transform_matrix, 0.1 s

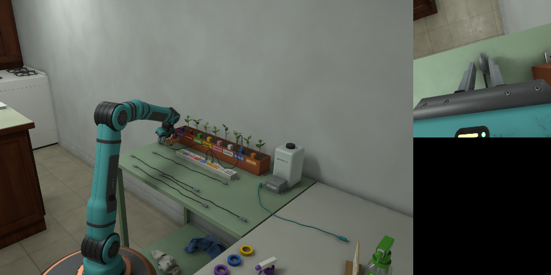R 649 448 23, -6 49 -87, 99 11 0, 27. Base. Camera -296 -1232 816, 57 73 -37, 79 -61 1
matrix: -0.100 0.993 -0.056 0.649 0.862 0.115 0.494 0.448 0.497 0.001 -0.867 0.023; gripper: 0.027
base: 0.000 0.000 0.000

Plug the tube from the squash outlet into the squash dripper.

matrix: -0.100 0.993 -0.057 0.649 0.862 0.115 0.493 0.448 0.496 0.000 -0.868 0.016
